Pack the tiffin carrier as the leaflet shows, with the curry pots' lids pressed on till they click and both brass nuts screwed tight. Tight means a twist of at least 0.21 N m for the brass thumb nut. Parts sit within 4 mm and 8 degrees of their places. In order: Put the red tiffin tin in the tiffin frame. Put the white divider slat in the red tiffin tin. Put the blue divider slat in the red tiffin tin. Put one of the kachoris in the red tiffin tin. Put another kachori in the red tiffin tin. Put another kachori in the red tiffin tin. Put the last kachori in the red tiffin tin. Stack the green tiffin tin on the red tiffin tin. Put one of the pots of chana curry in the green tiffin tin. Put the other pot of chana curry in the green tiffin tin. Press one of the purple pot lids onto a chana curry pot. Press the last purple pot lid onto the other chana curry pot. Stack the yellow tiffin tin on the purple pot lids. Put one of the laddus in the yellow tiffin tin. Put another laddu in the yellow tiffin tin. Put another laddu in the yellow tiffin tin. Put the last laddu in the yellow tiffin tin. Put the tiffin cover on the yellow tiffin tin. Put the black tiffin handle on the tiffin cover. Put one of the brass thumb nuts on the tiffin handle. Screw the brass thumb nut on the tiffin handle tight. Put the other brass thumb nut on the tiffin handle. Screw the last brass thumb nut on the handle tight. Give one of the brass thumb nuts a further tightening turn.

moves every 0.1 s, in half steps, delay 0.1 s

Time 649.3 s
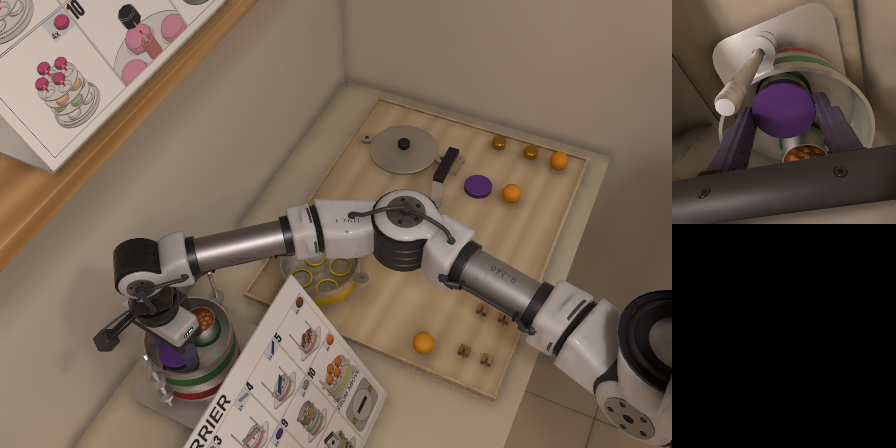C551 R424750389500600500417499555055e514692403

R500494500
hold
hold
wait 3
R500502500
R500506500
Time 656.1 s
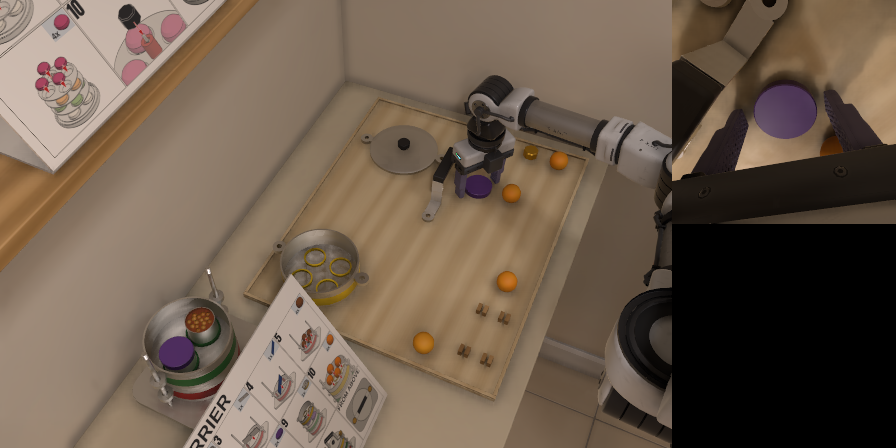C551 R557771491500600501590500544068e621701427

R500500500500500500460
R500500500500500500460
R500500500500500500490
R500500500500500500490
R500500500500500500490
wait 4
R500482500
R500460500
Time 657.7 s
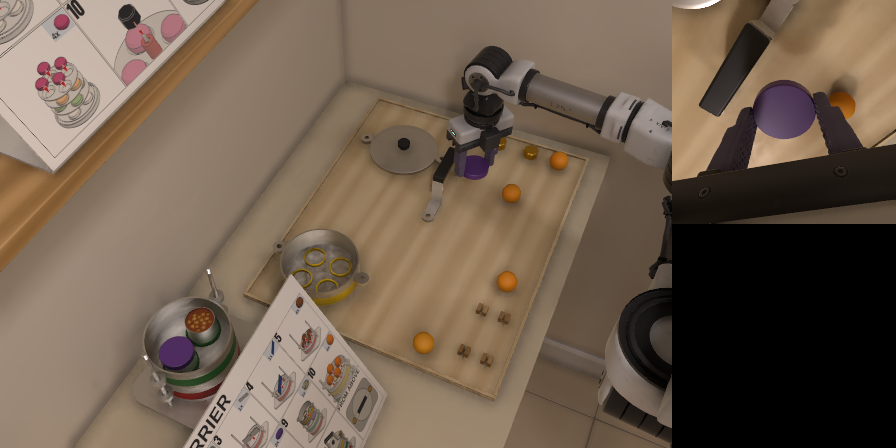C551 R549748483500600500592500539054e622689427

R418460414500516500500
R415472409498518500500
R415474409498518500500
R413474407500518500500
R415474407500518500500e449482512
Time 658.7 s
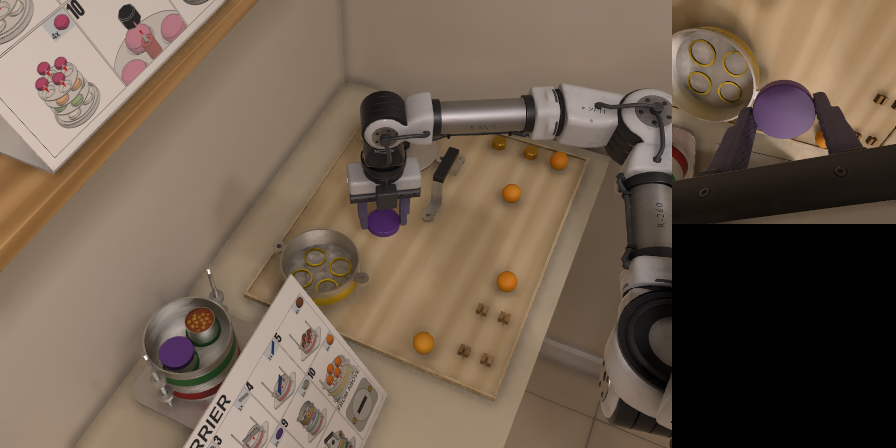C551 R503732435501600501600499506054e594676433

R404474419500518500500
R401474424500518502500
R399474428500518502500
R394474436500520500500
R388474443500518500500e384492469
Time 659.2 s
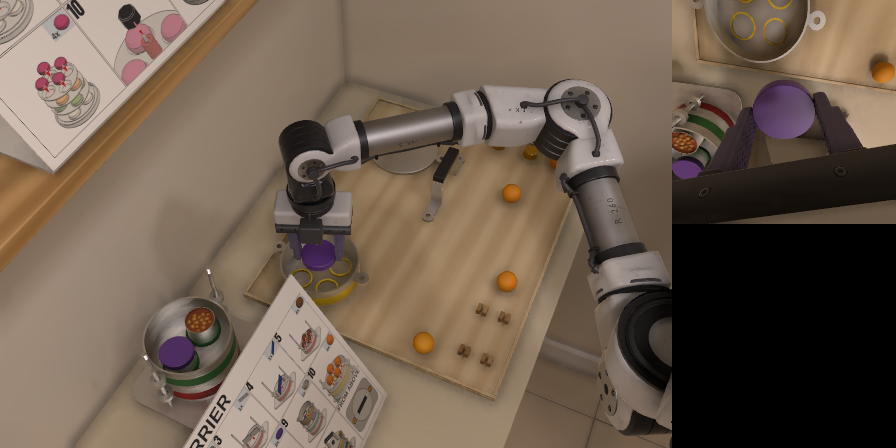C551 R476725415501600501599499489054e565669430

R383474453500518502500e385498461
R380478465500518502500
R378490475500516502500
R379510479502516502500
R397548484502514502500
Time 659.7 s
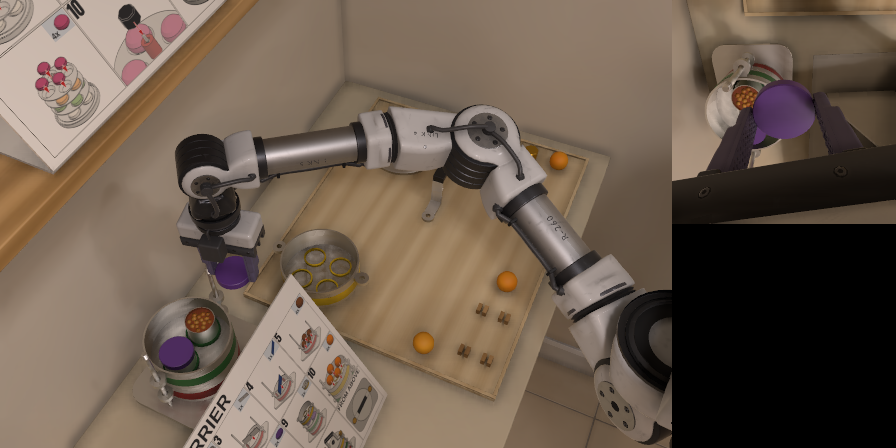C551 R443722405501600501596499473054e533671416

R419580490502510502500
R452590496
R478582500502502502500
R494562504
R500540502500500500500
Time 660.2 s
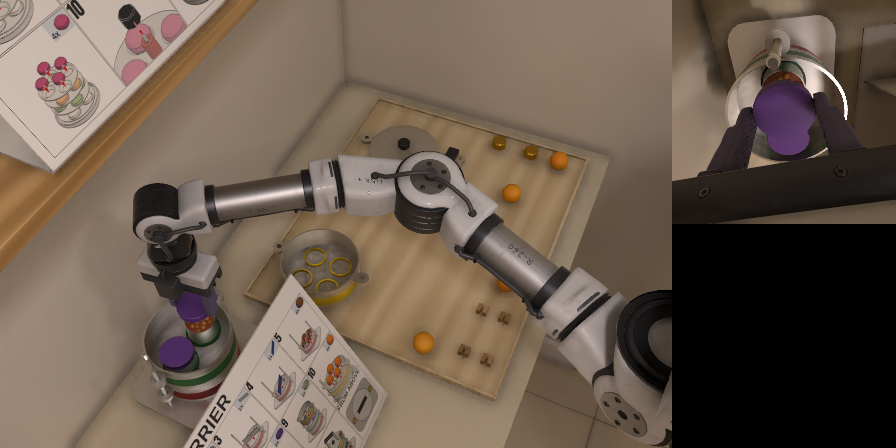C551 R431742403500600502595501468054e522682410

R502520502
hold
hold
R500500500
R500502500
R500512500
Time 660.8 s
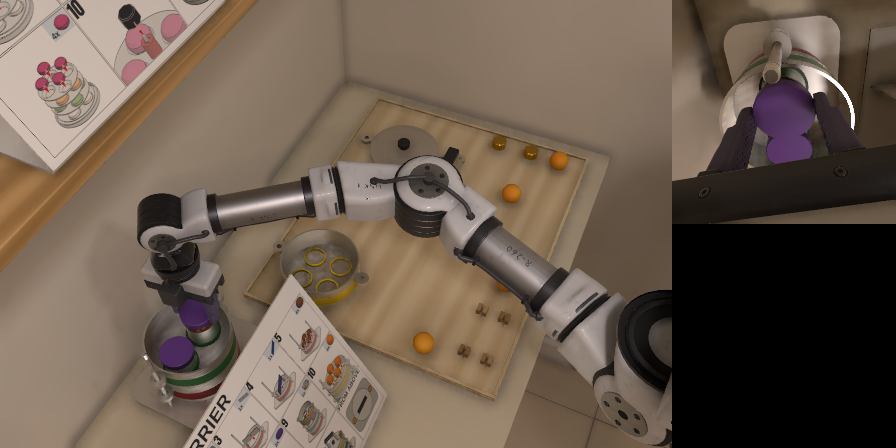C551 R431744404500600502595500468054e522683410

R500522500
R500522500
R500518500
R500516500
R500514500
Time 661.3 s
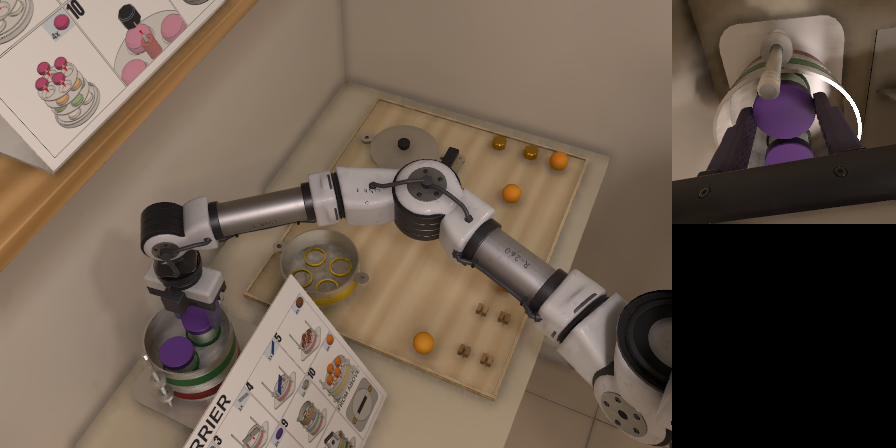C551 R431749404500600502595500468054e522686411

R500512500
R500512500
hold
hold
R500506500
R500500500
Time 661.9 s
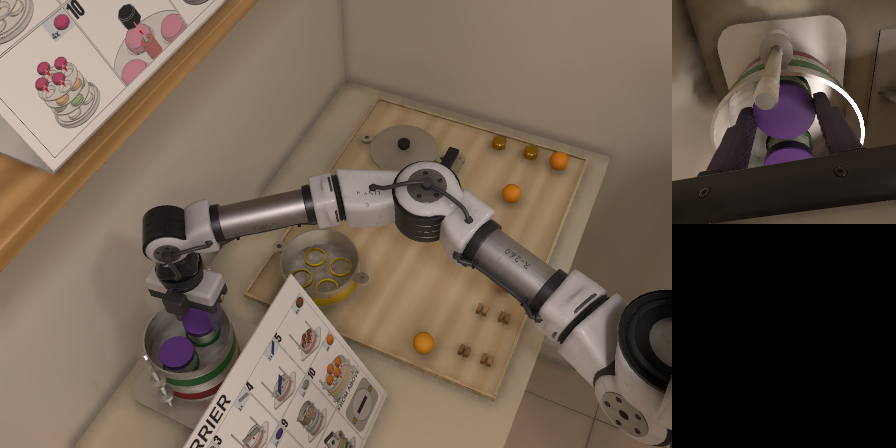C551 R431750404500600502595500468054e522686411

R500498500
R500494500
hold
hold
hold
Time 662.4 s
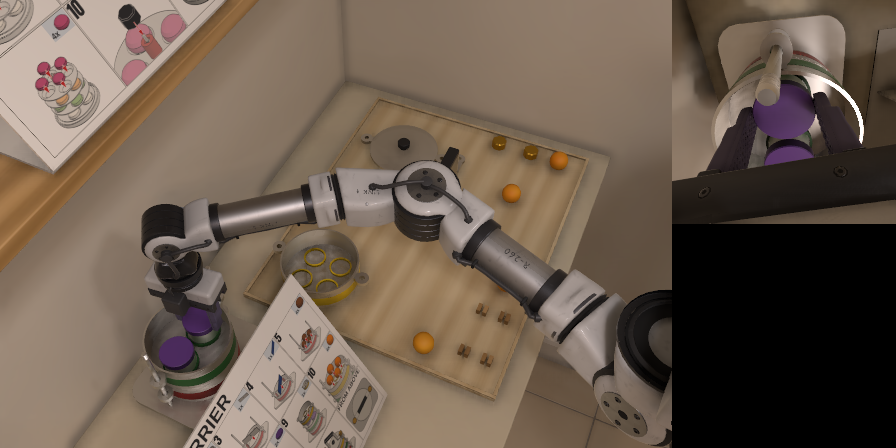C551 R431750404500600502595500468054e522686411

hold
hold
R500502500
R500506500
hold
hold
R500502500500500500514
R500502500500500500509
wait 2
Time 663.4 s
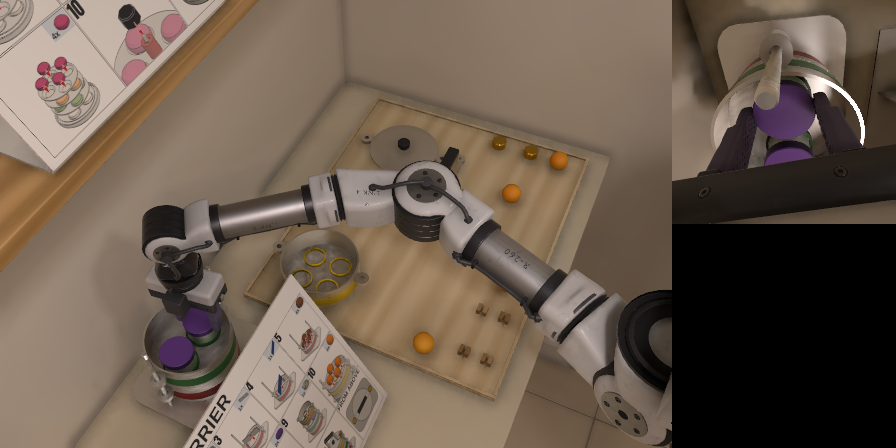C551 R431750404500600502595500468060e522686411

R500498500
R500480500
R502458500
R510432499500492500500
R524420500500480500500
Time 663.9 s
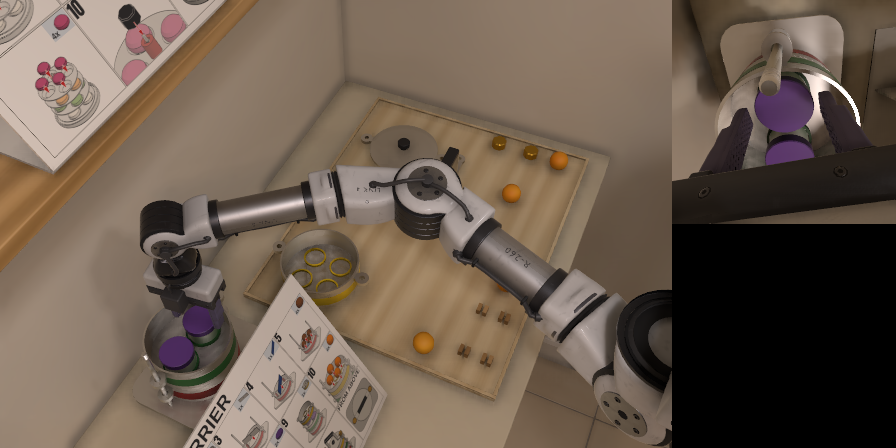C551 R432744404500600502595500469063e523682411

R556450502500454500500
R586490504498430500500
R597514513498418498500
R593518523500416498500
R583520538500416498500
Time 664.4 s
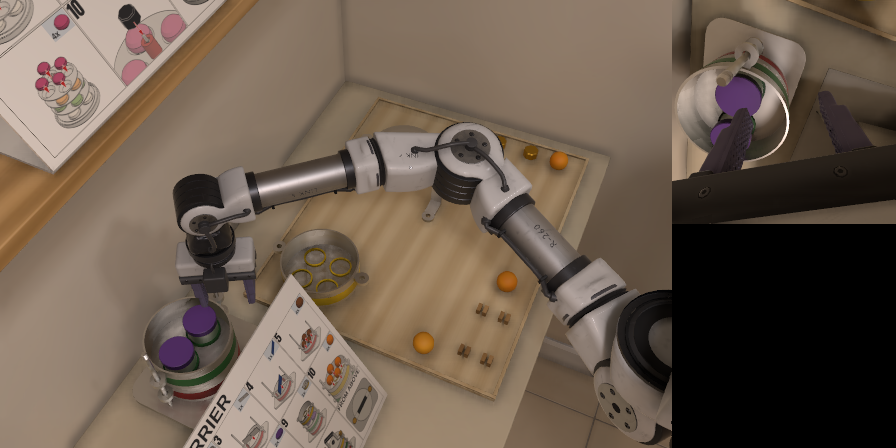C551 R450737406500600501597500523063e542678424

R576520552498416498500
R569520567498418498500
R561524575498422498500
R544540559500440500500e549538522
R525556538500462500500e529540514
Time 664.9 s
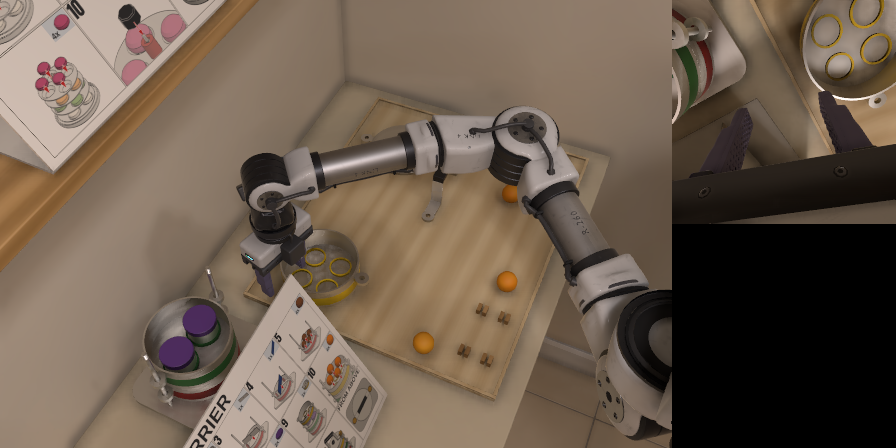C551 R469743421500600501556499583063e560684432

R511552517500480498500
R504538506
R500518500
R500506500
hold
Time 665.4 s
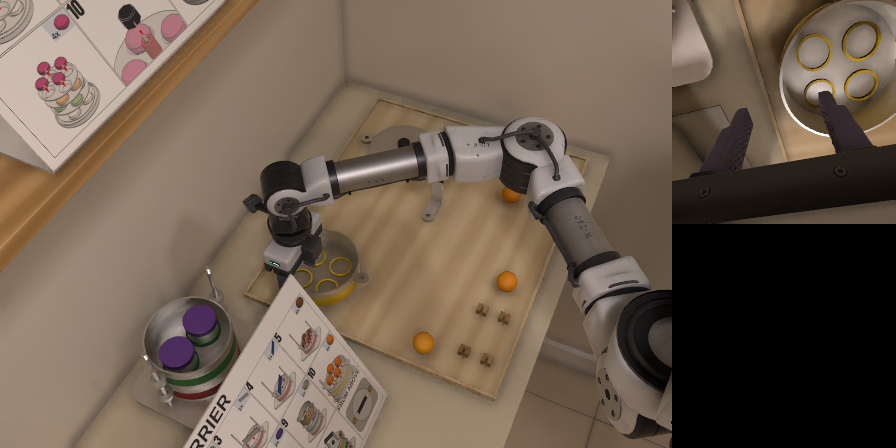C551 R471753425501600501545499589063e561689433

hold
R500524498500500502460
R500546498500500502460
R500560498500500500460
R498558500500500500500
R498546500500500500460
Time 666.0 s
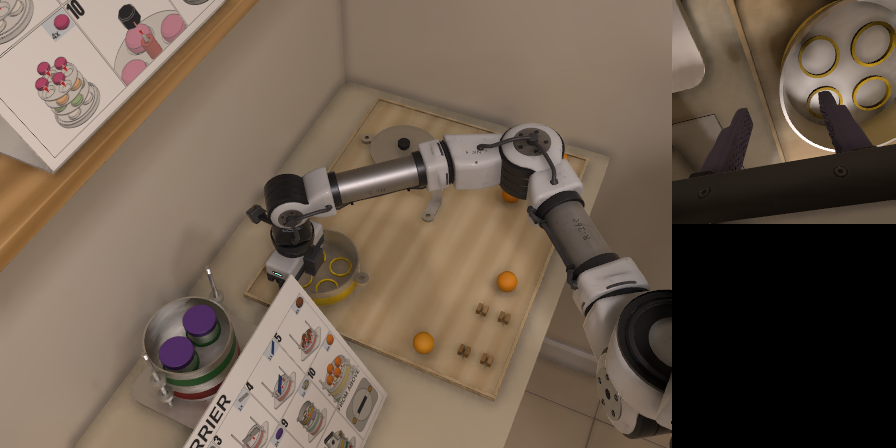C551 R471763424501600501545499589052e561694433

R500528500500500500473
R502514500
R500504500
hold
hold
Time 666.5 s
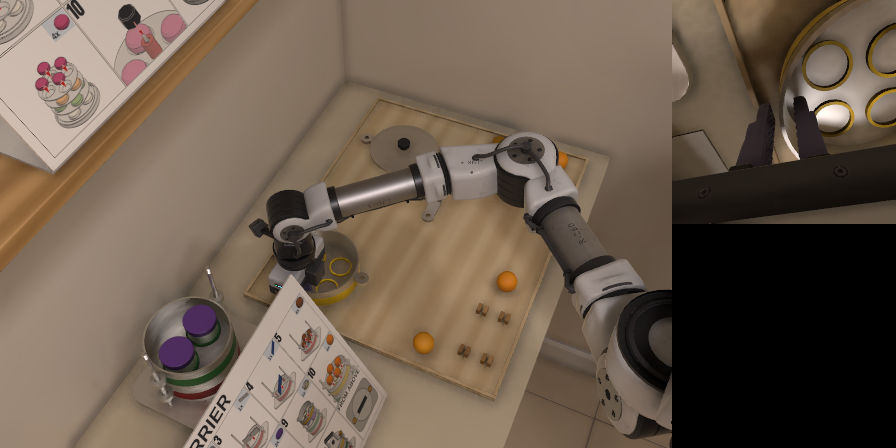C551 R471768424500600500545499589018e561696433

hold
hold
R500500500500500500482
hold
hold
hold
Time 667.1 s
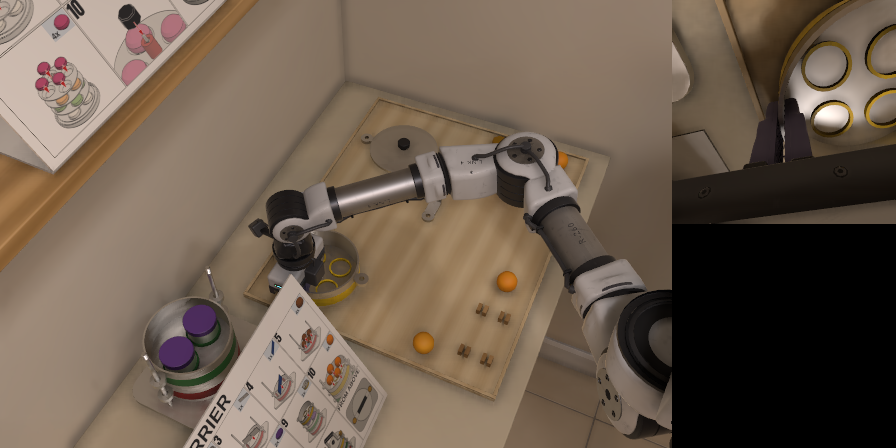C551 R471768424500600501545499590004e561696433

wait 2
R500484500
R500462500
R500432500
R502406500
R498388496502494500500
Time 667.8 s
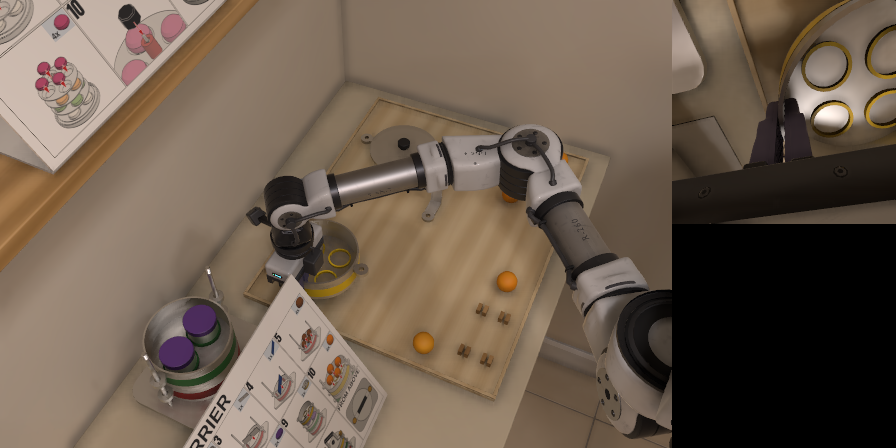C551 R471755424500600500545500589004e562689433

R493380489500486500500
R480382474500470500500
R469392460500452498500
R460414447502434498500
R452436438502424500500
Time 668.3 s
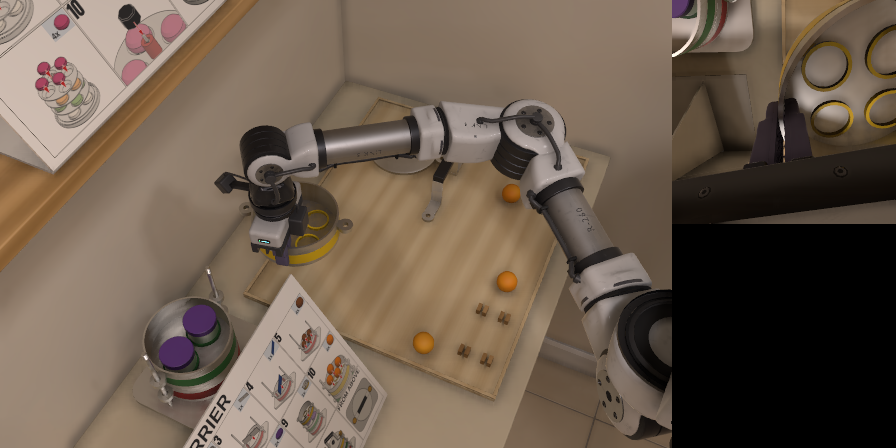C551 R465726416500600500511499599004e555676429

R451458436500420500500
R451472436500420500500
R451480434502420500500
R451486434502420500500
R449496436502420500500
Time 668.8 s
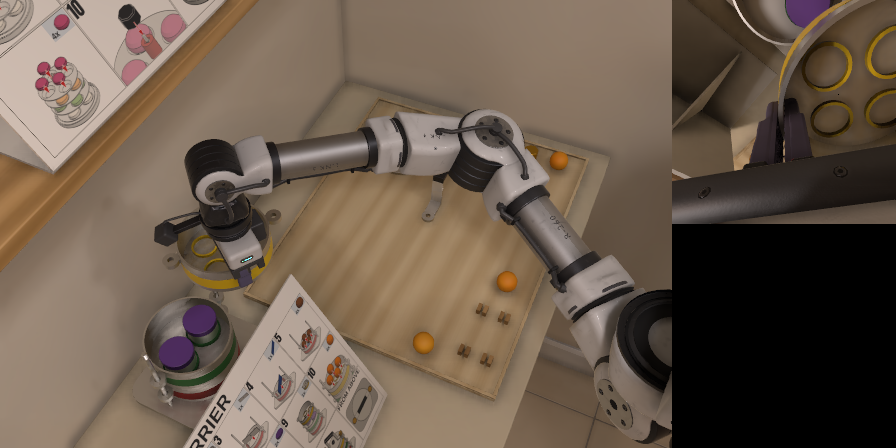C551 R451718399501600501439500579004e538675421

R452510438500424502500
R465536455500444502500
R482554475500468500500
R493550489500486500500
R496534498
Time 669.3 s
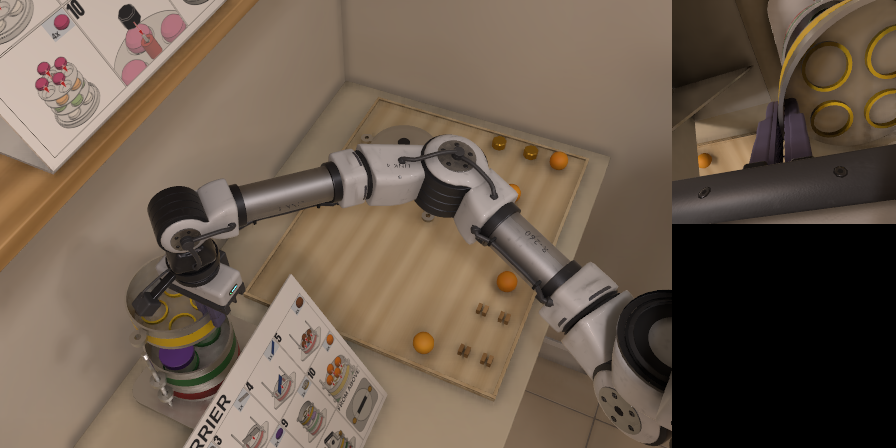C551 R443728388501600501411501545004e529680416

R500516500
R502504500
hold
hold
R498504500502498502500
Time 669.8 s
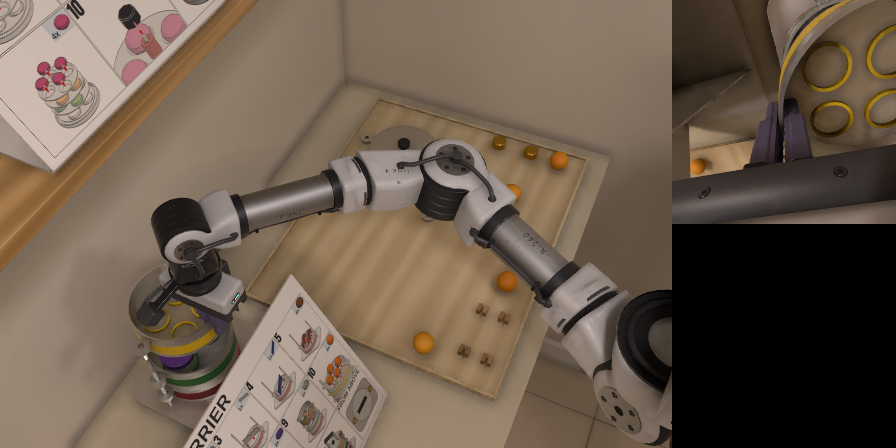C551 R444730388501600501411500545004e529682416

R496508500502496504500
hold
R500502502
hold
R500498500
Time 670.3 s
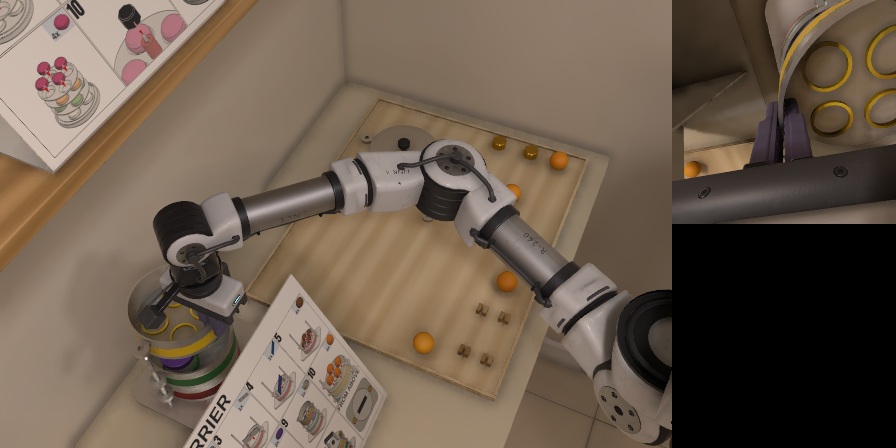C551 R443732388499600501410499544004e530682417

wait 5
R500504500
R500510500
R500514500
R500514500
R500508500
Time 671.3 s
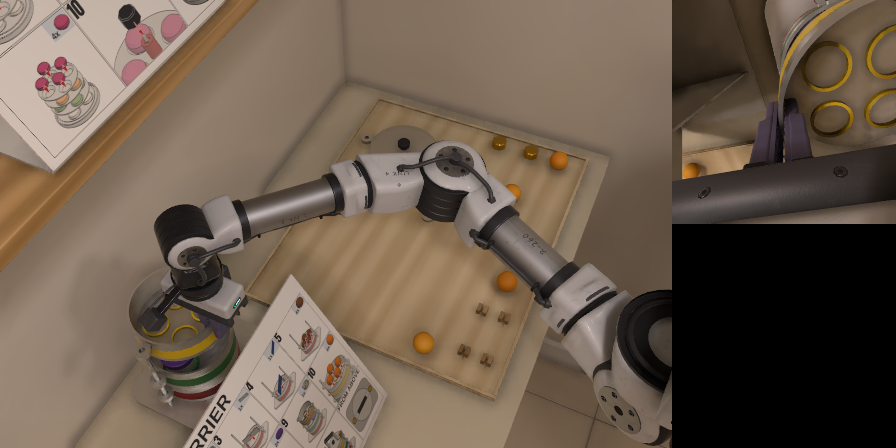C551 R443734388499600501410499544004e530684417

hold
hold
R500522500
R500546500
R500546500
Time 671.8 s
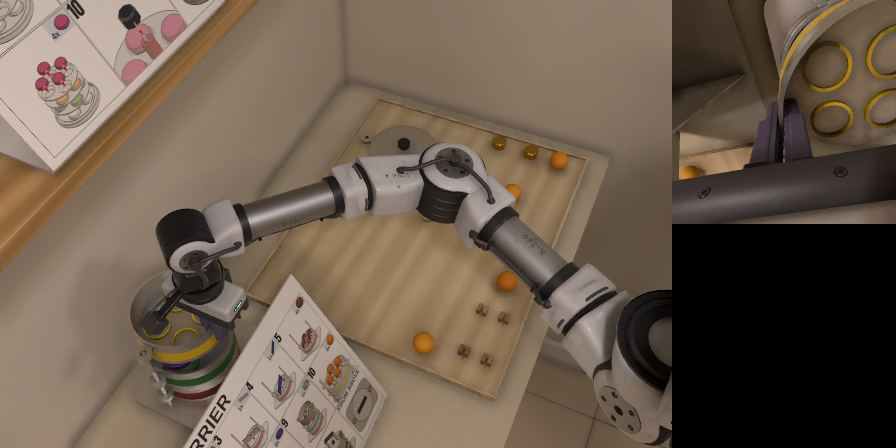C551 R443738388499600501410499544004e530686417

R500530502
R500514500
hold
hold
R500502500500498500540
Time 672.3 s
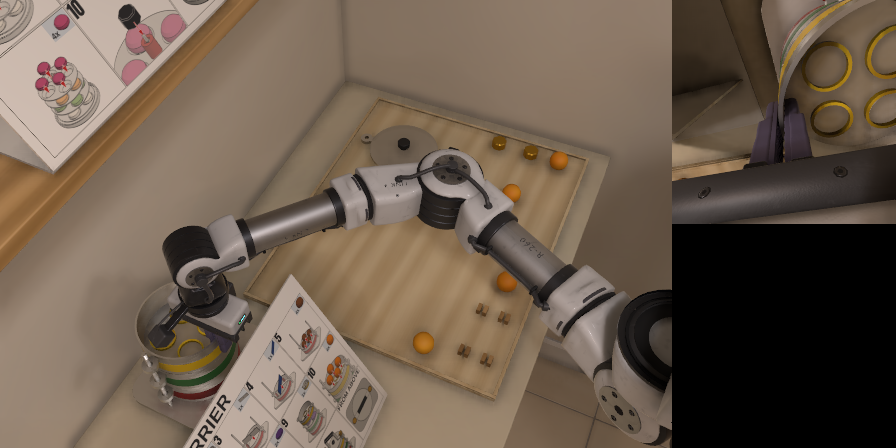C551 R443744388499600501410499544004e530688418

R500502500500498500540
R500502500500500500540
R500502500500500500540e498508500
R500500500500500500536
R500500500
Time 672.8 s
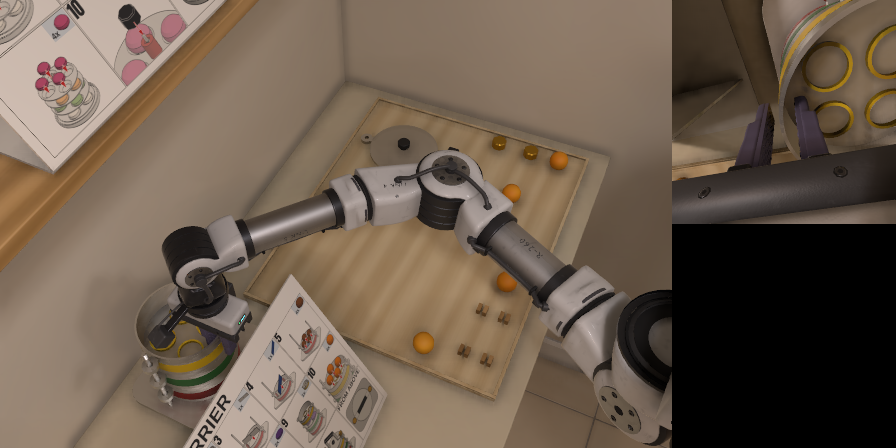C551 R443744388500600501410499543036e529689418

hold
hold
hold
hold
R500490500
